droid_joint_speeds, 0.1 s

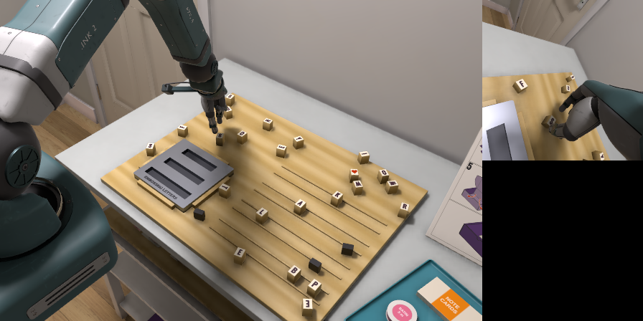R joints -20 63 90 -2 -12, 620 210 878, -7 -16 -98, 86 49 -14, 17, tips 15 24 124, 15 69 125, 6 44 74. Torso joints 791. Base. Camera -41 -484 1627, 54 50 -68, 67 -74 -1

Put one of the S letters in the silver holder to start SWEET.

[0.02, 0.05, -0.04, -0.01, -0.02, 0.82, 0.000, 0.000, 0.000, 0.000, 0.000, 0.000, 0.000, 0.000, 0.000, 0.000, 0.000, 0.000, 0.00]
